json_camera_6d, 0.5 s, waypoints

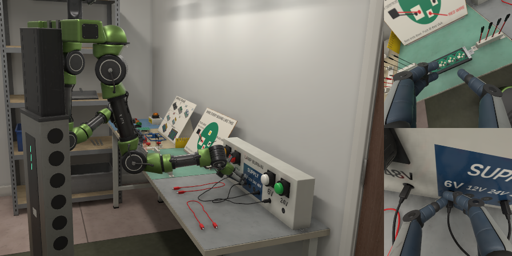R 223 244 1791, 69 58 44, 52 3 -86, 0, tips 0 -9 142, 12 -1 144, -12 17 146. L -282 76 2150, 72 61 33, -6 52 -85, 35, tips 0 27 146, 12 -26 146, -12 -26 146. Base. Camera 692, 3 -97 -22
{"right": {"position": [0.223, 0.244, 1.791], "rotation": [0.508, -0.815, 0.279, 0.517, 0.030, -0.855], "gripper": 0.000, "thumb": [0.000, -0.009, 0.142], "index": [0.012, -0.001, 0.144], "middle": [-0.012, 0.017, 0.146]}, "left": {"position": [-0.282, 0.076, 2.150], "rotation": [0.690, -0.595, -0.413, -0.056, 0.525, -0.849], "gripper": 0.035, "thumb": [0.000, 0.027, 0.146], "index": [0.012, -0.026, 0.146], "middle": [-0.012, -0.026, 0.146]}, "base": [0.000, 0.000, 0.000]}

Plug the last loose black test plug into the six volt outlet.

{"right": {"position": [0.210, 0.244, 1.781], "rotation": [0.435, -0.837, 0.330, 0.618, 0.012, -0.786], "gripper": 0.012, "thumb": [0.000, -0.015, 0.145], "index": [0.012, 0.014, 0.146], "middle": [-0.012, 0.015, 0.146]}, "left": {"position": [-0.282, 0.076, 2.150], "rotation": [0.689, -0.595, -0.413, -0.056, 0.525, -0.849], "gripper": 0.035, "thumb": [0.000, 0.027, 0.145], "index": [0.012, -0.026, 0.146], "middle": [-0.012, -0.026, 0.146]}, "base": [0.000, 0.000, 0.000]}
